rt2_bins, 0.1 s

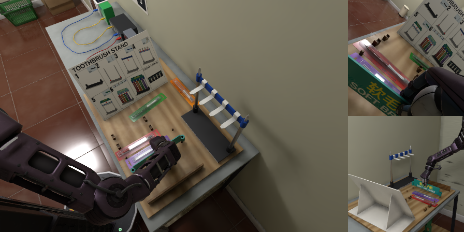R 281 -404 91, 0 0 -100, 66 75 0, 0, tips 12 33 104, 20 44 106, 5 45 104, -8 35 47, -18 35 43. Base. Camera 14 -584 893, 49 17 -86, 27 -96 -4

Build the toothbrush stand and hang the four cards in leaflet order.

0 131 125 144 126 123 118 255 127 128 128 128 127 128 128 128 128 128 129 127 128 128 128 128 128 128
